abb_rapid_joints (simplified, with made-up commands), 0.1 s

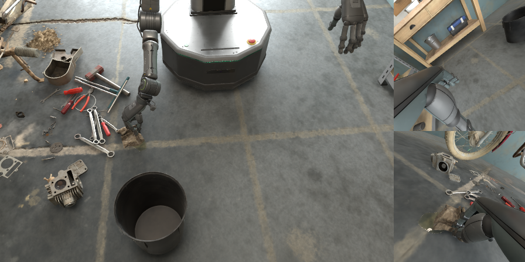R joints 1 7 73 -30 -60 95, 494 -429 19, 18 7 -98, 21 -98 -3, 0, tips 22 50 149, 31 61 150, 7 55 148, -12 52 67, -26 50 60. L joints 3 59 143 45 -90 44, 448 408 472, 0 0 -100, -100 0 0, 114, tips 18 13 147, 25 -124 148, 5 -125 149, -15 -125 145, -33 -123 122. Torso joints 257. Camera 1343 -205 1208, -57 5 -82, 8 100 0
T_ROB_R: MoveAbsJ [0.8,7.4,73.2,-29.6,-59.9,94.8], v10, fine, tool0;
T_ROB_R: g_MoveTo 0.0;
T_ROB_R: Set_thumb [21.6,49.6,148.9];
T_ROB_R: Set_index [30.6,61.4,150.1];
T_ROB_R: Set_middle [6.6,54.7,147.7];
T_ROB_R: Set_ring [-11.7,51.7,66.7];
T_ROB_R: Set_little [-26.2,49.6,60.4];
T_ROB_L: MoveAbsJ [2.6,59.4,142.6,44.9,-89.7,43.7], v10, fine, tool0;
T_ROB_L: g_MoveTo 114.2;
T_ROB_L: Set_thumb [17.9,12.6,147.0];
T_ROB_L: Set_index [25.1,-124.1,148.4];
T_ROB_L: Set_middle [4.8,-124.5,149.1];
T_ROB_L: Set_ring [-14.9,-125.3,144.6];
T_ROB_L: Set_little [-33.4,-123.0,122.4];
Set_torso [257.1];

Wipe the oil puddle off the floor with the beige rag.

T_ROB_R: MoveAbsJ [4.9,6.7,68.3,-30.5,-59.8,96.2], v200, fine, tool0;
T_ROB_R: g_MoveTo 0.4;
T_ROB_R: Set_thumb [23.7,90.1,128.0];
T_ROB_R: Set_index [21.7,38.4,140.1];
T_ROB_R: Set_middle [5.2,39.9,138.7];
T_ROB_R: Set_ring [-11.8,51.8,66.7];
T_ROB_R: Set_little [-25.7,49.6,60.5];
T_ROB_L: MoveAbsJ [2.7,59.3,142.6,44.9,-89.8,43.7], v10, fine, tool0;
